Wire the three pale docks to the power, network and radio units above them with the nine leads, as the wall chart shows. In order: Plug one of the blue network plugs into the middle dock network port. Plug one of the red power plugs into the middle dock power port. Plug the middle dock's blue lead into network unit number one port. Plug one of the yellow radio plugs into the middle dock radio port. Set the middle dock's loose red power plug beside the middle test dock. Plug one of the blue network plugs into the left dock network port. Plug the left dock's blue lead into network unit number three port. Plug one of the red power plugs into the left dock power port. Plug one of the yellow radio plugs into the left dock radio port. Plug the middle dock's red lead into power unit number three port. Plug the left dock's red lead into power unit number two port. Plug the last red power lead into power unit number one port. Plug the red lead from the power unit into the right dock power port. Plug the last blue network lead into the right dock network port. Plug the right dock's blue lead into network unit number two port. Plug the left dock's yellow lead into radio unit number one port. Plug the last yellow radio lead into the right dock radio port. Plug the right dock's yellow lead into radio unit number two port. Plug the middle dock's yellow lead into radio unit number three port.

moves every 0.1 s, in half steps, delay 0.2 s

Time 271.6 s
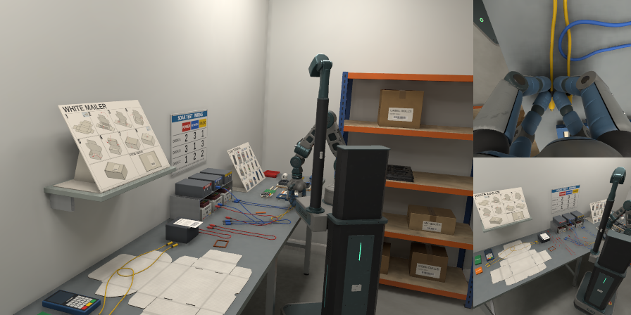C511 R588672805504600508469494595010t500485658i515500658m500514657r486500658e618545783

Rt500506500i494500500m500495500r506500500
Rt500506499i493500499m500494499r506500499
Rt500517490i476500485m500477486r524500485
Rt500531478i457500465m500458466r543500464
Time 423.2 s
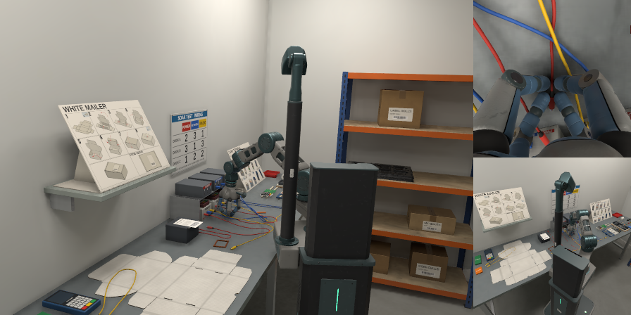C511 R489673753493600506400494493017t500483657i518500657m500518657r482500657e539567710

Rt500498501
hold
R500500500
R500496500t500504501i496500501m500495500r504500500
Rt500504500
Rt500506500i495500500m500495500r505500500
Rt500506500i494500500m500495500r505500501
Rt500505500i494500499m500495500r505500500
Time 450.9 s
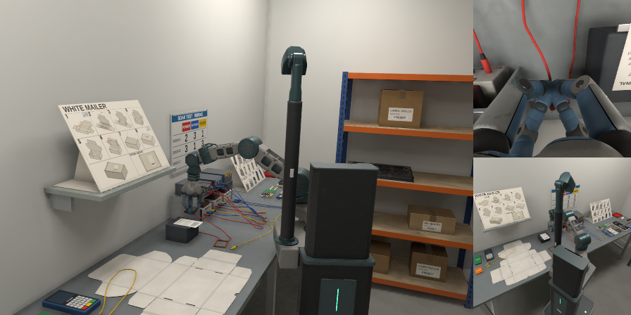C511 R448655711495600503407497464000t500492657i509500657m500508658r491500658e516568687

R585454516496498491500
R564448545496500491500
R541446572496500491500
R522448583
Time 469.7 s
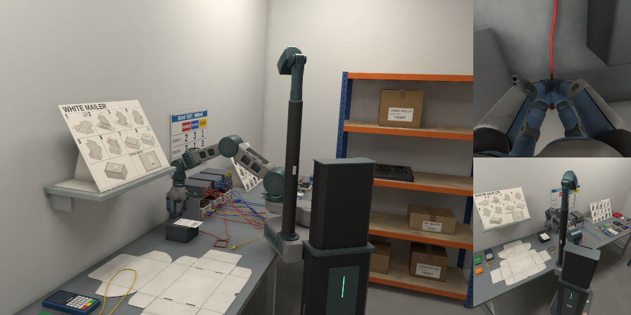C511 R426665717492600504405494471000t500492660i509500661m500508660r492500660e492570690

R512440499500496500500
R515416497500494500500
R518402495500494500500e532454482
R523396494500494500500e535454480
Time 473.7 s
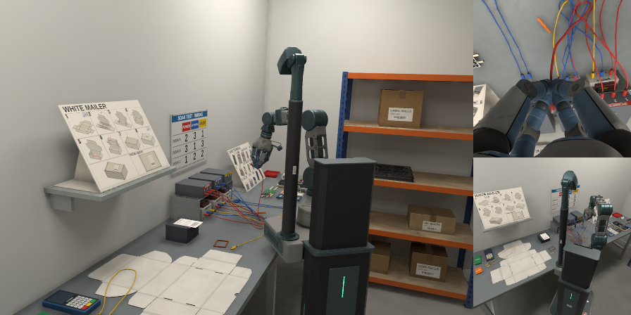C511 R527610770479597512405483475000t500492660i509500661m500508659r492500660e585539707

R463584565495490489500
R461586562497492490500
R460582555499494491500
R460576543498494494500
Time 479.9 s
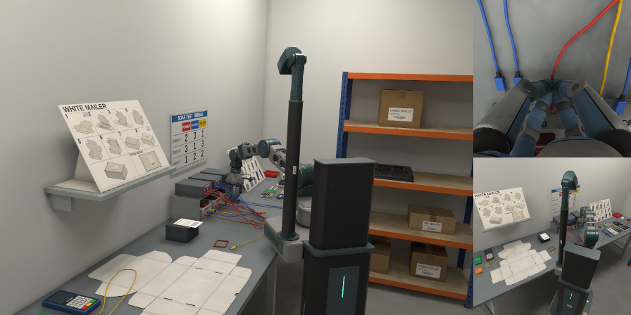C511 R496666802494600502408496460000t500492660i509500661m500508659r492500660e540581745

hold
R494494502501500504500
R491490501503500508500
R488488504
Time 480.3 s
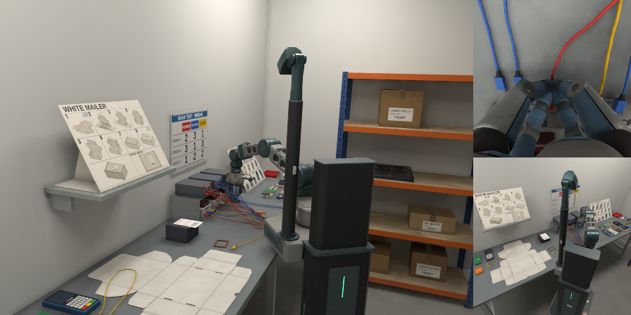C511 R495666802494600502408495460000t500492660i509500661m500508659r492500660e541580745

R485488506505498507500
R480490507
R476488507503498508500
hold
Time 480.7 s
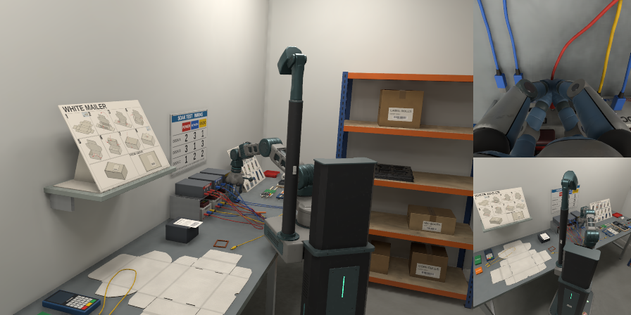C511 R495665802491600503408493460000t500492660i509500661m500508659r492500660e542579745

hold
hold
hold
R491494501
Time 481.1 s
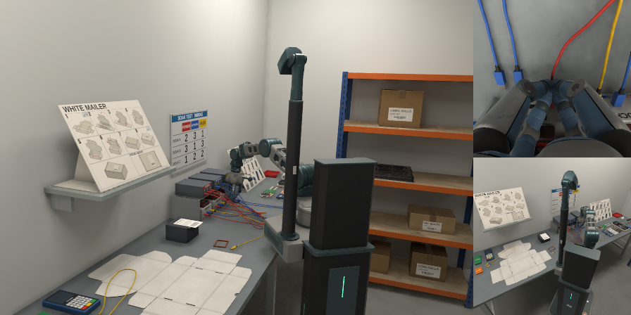C511 R494665803490599503409492460000t500492660i509500661m500508659r492500660e541580745

R497494500
R502496499
R506498498
R507498500
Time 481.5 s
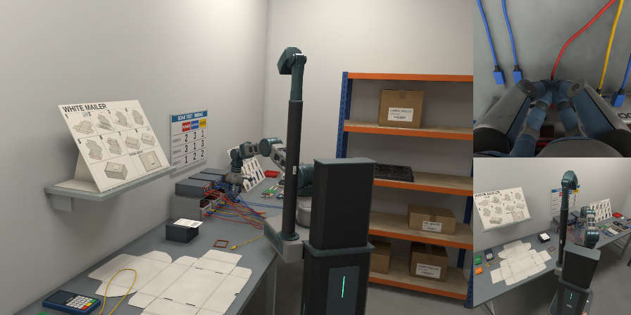C511 R494665802489599504409492460000t500492660i509500661m500508659r492500660e542579745

hold
R507496500500502500500
hold
hold
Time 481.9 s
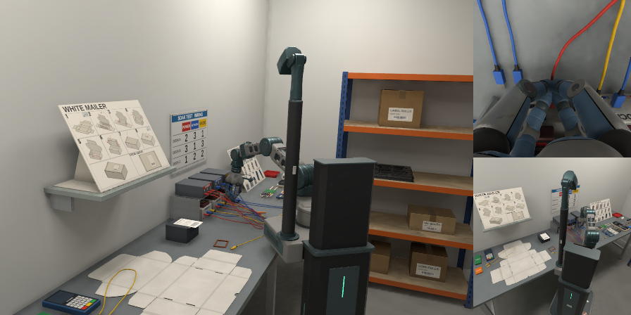C511 R494665802489599504409491459000t500492660i509500661m500508659r492500660e543578745

Rt500542464i445500441m500448443r554500442
Rt500532474i455500458m500458460r543500459
Rt500508491i483500484m500485486r516500485
Rt500491498i506500496m500507497r493500497
R507498500t500490499i510500498m500511499r490500499
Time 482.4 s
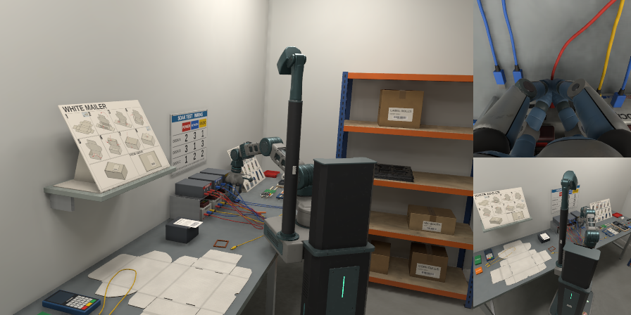C511 R494665802489599504409491460000t500492659i509500660m500508659r491500660e543578745

Rt500490500m500509501r491500500
R499500498t500496500i505500500m500505501
R496500498r498500500
R499498498t500498500i503500500m500503500r497500500e503502498
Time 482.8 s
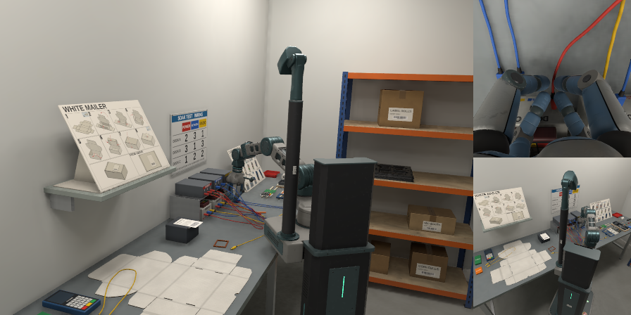C511 R495665803489599504409491460018t500481657i518500657m500518658r482500657e544578745

R508486497t500498500r498500500e512494496
R517474496
R521466502502500506500
R522466514504502509500
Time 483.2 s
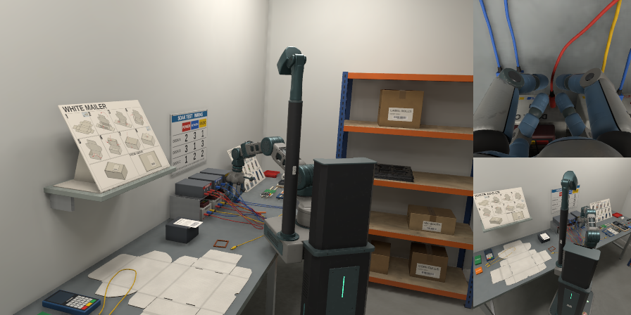C511 R496663802489599505409491460023t500479657i521500657m500520658r479500657e544577745

R526474533507504517500
R527484549510504525500
R527492552510504525500
R523496543507504520500
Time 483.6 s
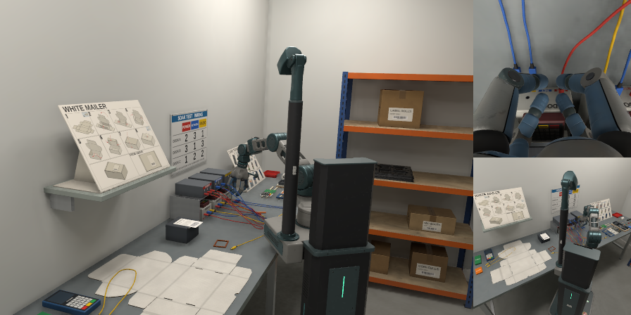C511 R500657807480598509409485461023t500479657i521500657m500521658r479500657e551572744

R511500522
R503500508501502504500
hold
hold
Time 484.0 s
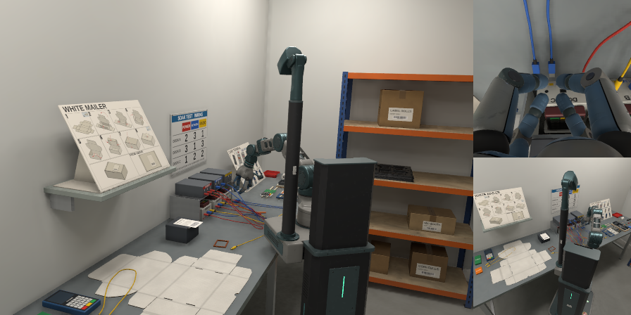C511 R504656814469594513410476462023t500479657i521500657m500521658r479500657e559573747

R498520501500498500500
R496540501500496500500
R496552501
R500550503502498499500
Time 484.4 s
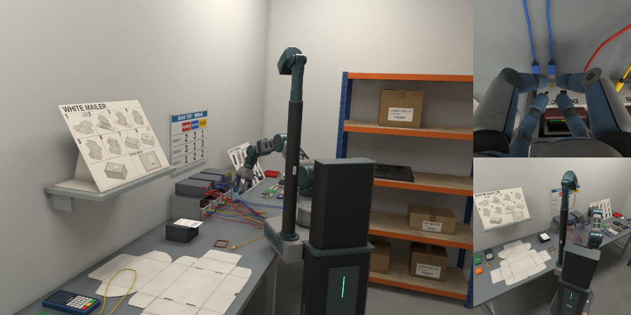C511 R503659814469594513411476462023t500479657i521500657m500521658r479500657e559573748

R501542502
R498532501501498502500
R498524501
R500520500500500500500
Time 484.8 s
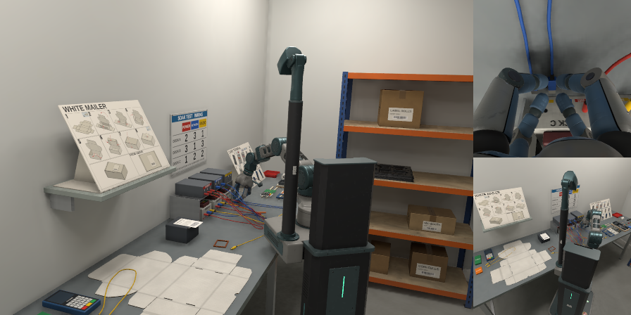C511 R503669814469594513411476461023t500479657i521500657m500521658r479500657e558578750

R500510500
hold
hold
R499504498t500504500i496500500m500495500r505500500
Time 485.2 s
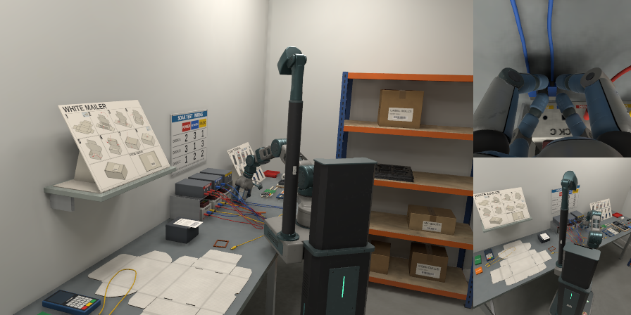C511 R503671815468594513411476460023t500479657i521500657m500521658r479500657e557580751

hold
Rt500504500m500495500r505500500
Rt500504501i496500501m500494500r505500500
Rt500504501m500494500r505500500
Rt500505501i496500501m500499500r500500499
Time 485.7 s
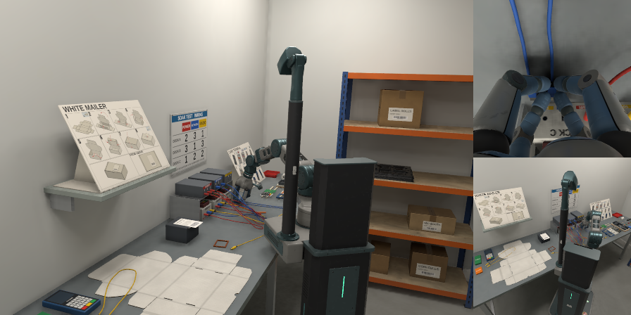C511 R503672814469594513411476460013t500484657i517500657m500516658r484500657e557580751

R499504498t500499500i495500500
Rt500507496i491500495m500488494r510500495
Ri492500495
hold
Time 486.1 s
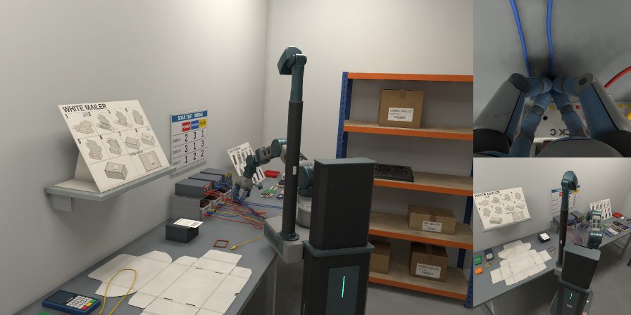C511 R503672814469594513411476460010t500486658i513500658m500515658r485500657e557580751

Rt500504498
Rt500504498i495500497m500489495r508500497
Rt500505498i494500497m500488494r509500496
Rt500504498i495500498m500490495r508500497
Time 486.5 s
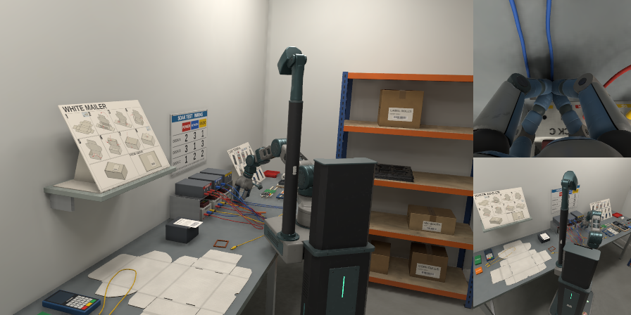C511 R503671814468594514412476460005t500489656i510500656m500513658r488500656e557580750

Rt500498499i501500499m500497497r501500498
R500506500t500492500i508500501m500505499r493500500
Rt500490501i510500502m500508500r491500501
Rm500508501r490500503
Ri505500501r492500502
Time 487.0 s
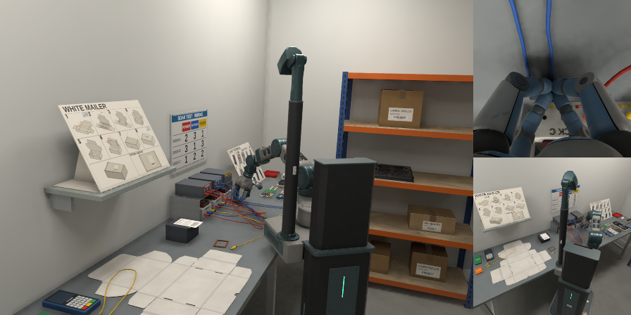C511 R503672814468594513412476460009t500486656i512500656m500513657r488500655e557580750

R503494500i505500501m500502500r497500501
R503478500t500497501r501500500
R501458502r501500500
R500444500t500500501i501500500
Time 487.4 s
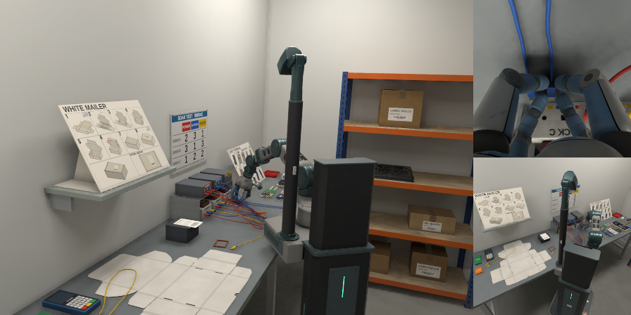C511 R503671814469594513411476460023t500480657i520500657m500521658r477500658e557580750

R502444499t500501500i499500500
R505450497
R506464498
R503482498
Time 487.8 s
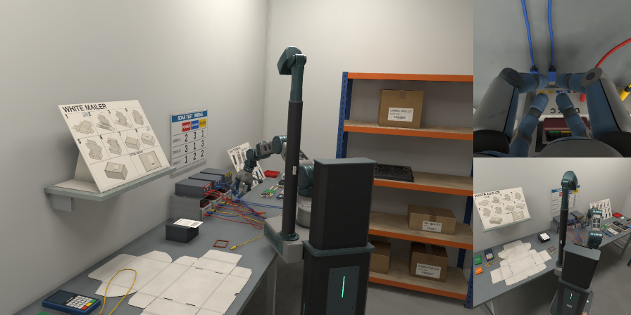C511 R503661814468594513411476460024t500479658i522500658m500521657r479500658e559575749

R500496500
R497500500
hold
R498512501
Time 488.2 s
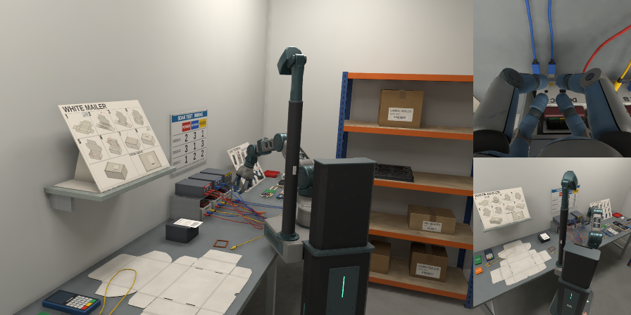C511 R504656814469594513411476460023t500479657i521500658m500521657r479500658e560573748

R497530502500502500500
R496546501
R494552499500504500500
R496548501
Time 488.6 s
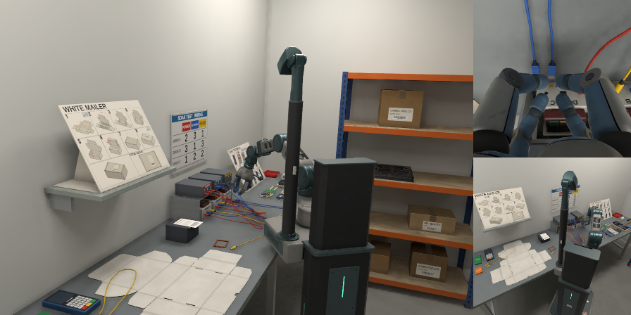C511 R503659814469594513411476461023t500479657i521500658m500521657r479500658e559574748

R496536501
R498526501
R501522502
R503518500
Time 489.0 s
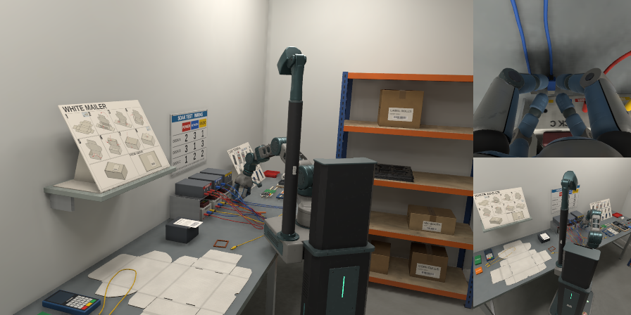C511 R502669814469594514411476462023t500479657i521500658m500521657r479500658e557579750

hold
hold
Rt500504501i496500501m500495500r506500500
hold
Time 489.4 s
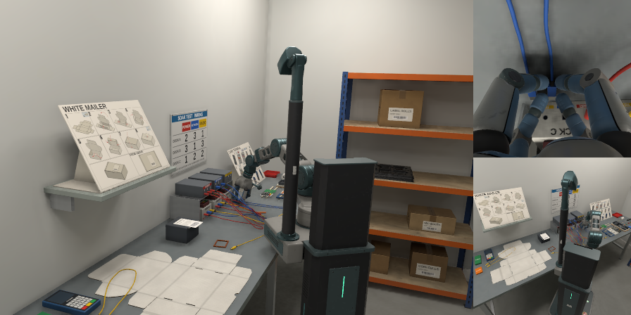C511 R502672815469594514411476462022t500480657i520500657m500521657r479500658e557580750

Rt500504501i496500501m500495500r506500500
Rt500505500i495500500m500495500r506500500
R496506498t500505500i495500500m500495500r506500500
Rt500501500i499500500m500499500r502500499
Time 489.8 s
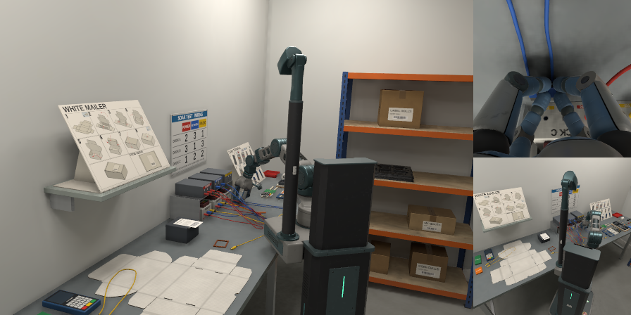C511 R503672815469594514411476462012t500486658i515500657m500516658r484500658e557580750

Rt500507496i491500495m500490495r511500494
Rt500507496i490500495m500489495
Rt500507497r512500495
Rt500507497i490500495m500488494r513500494
Rt500507497i489500495m500487494r514500494
R497504500t500508496i488500494m500486493r515500492
R497494500t500509496i487500494m500485492r517500492
R498482497t500506497i491500495m500488494r513500493
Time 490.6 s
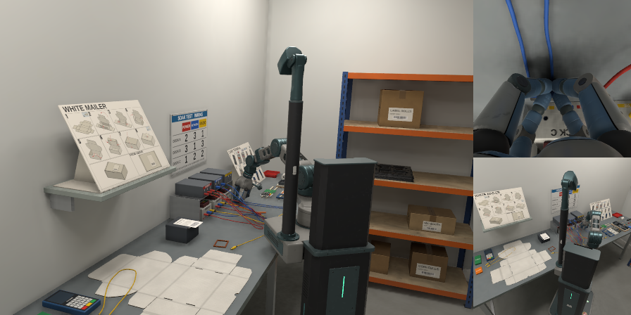C511 R503672814469594514411476462008t500489657i511500657m500515658r485500659e557580750

R502470489500498500500t500505497i492500495m500486493r515500492
R509462481501494502500t500506497i490500495r516500492
R513462474501492502500i489500494m500484492r517500491e527470483
R510470473500492503500t500507496i488500493m500483491r518500490e526474484
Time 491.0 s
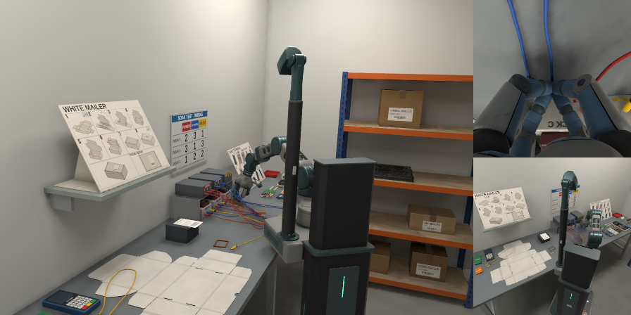C511 R503667813468594514411476461006t500491656i509500656m500515658r486500659e557577749

R497492482500494503500t500508495i487500492m500482490r519500489
R485516496t500509495i486500491m500480489r521500488
R487518502t500510495i485500491r522500488
R497506502t500510494i483500490m500478487r523500486
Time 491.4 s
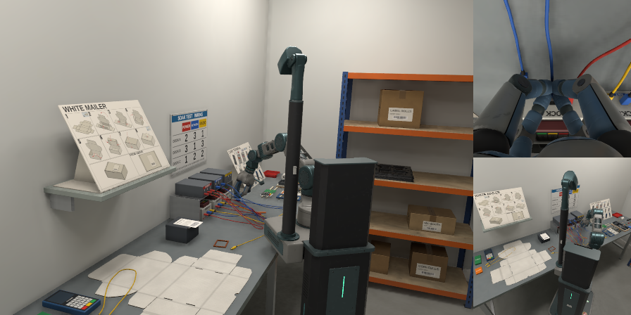C511 R503663808466593513413475457005t500491656i509500656m500515658r486500659e561572746

R501498502500500500500
Rt500512493i481500488m500476486r525500485
Ri480500488m500475485r526500484
Rt500513492i479500487m500474484r527500483
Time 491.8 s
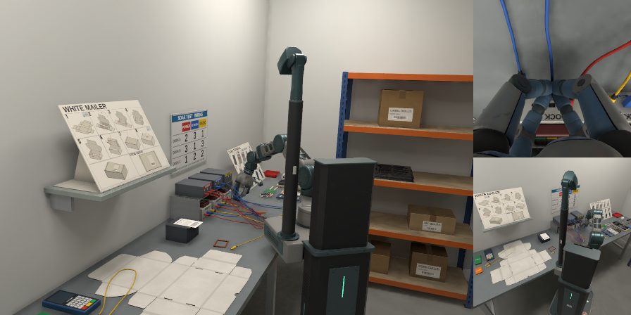C511 R502665809466593512414475457005t500491656i509500656m500515658r486500659e560574747

R497500500t500514492i478500486m500473483r528500482
R490500503t500515491i477500485m500472482r529500481
R482500505i476500484m500471481r530500480
R480498507500502500500t500516490i475500483m500470480r531500479
R480500507t500517489i474500482m500469479r532500478
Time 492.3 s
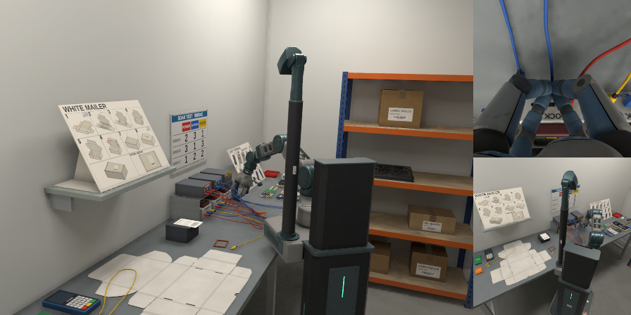C511 R501665809466593512413475457005t500491656i509500656m500515658r486500659e559574747

R486500508i473500481m500468478r533500477
R489500505t500518488i472500480m500467477r534500476
R490498503t500519488i471500479m500466476r535500475
R490500503t500520487i471500478m500465475r536500474
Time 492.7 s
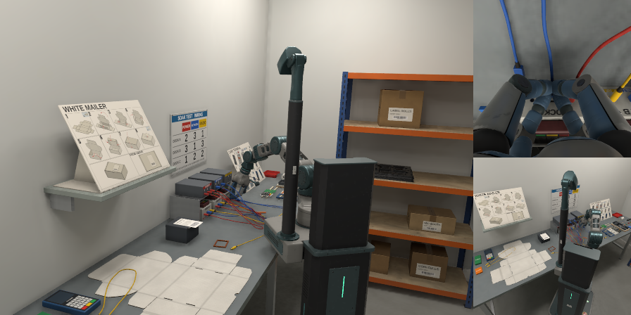C511 R497665811466593513413475458005t500491656i509500656m500515658r486500659e556576748

Ri470500477m500464474r537500473
Rt500521486i469500476m500463473r538500472
Ri468500475m500462472r539500471
Rt500522485i467500474m500461471r540500470
Rt500523484i466500472m500460469r541500468
R493500500m500459468r542500467
R490500503t500524483i465500470m500459467r542500466
R488500504501500502500t500525482i464500469m500458466r543500465
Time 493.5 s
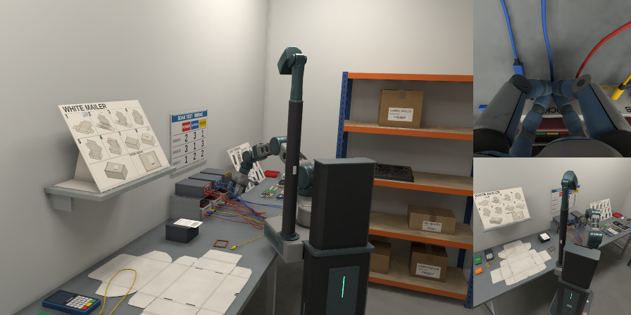C511 R496665811467593513413475458005t500491656i509500656m500515658r486500659e555577748

R486500505i463500469m500457465r544500464
R483500504t500526481i462500467m500456464r545500462
R480500507t500526480i462500466m500456462r545500461
R477500506t500527479i461500465m500455461r546500460
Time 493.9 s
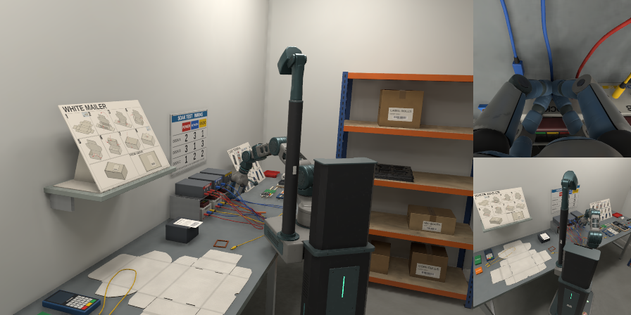C511 R495665812466593513413474458005t500491656i509500656m500515658r486500659e555578749

R474500508i460500464m500454460r547500459
Rt500528479i460500463m500453459r547500458
Rt500529478i459500462m500453458r548500457
Rt500529477i458500460m500452456r549500455
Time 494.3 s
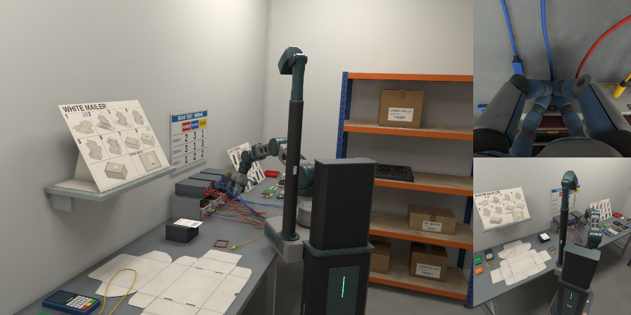C511 R494665812467594512413475458005t500491656i508500656m500515658r486500659e553579749

hold
Rt500530476i457500458m500451454r550500453
R488500504t500531475i457500457m500450453r551500452
R493500500i456500456m500450452r551500451
R499500498t500532474i455500455m500449451r552500449
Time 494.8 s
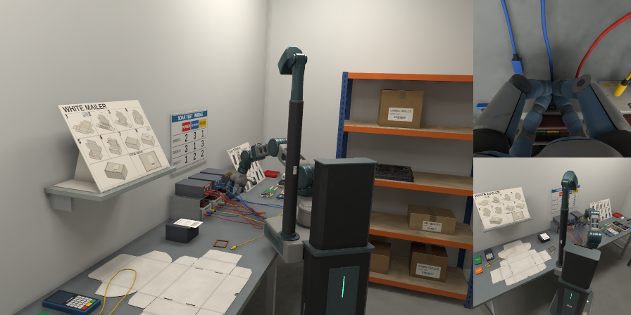C511 R494665812467594512413475458005t500491656i508500656m500515658r486500659e553579749

R502500496t500532473i455500453m500449449r552500447
R505500497
hold
R506500498
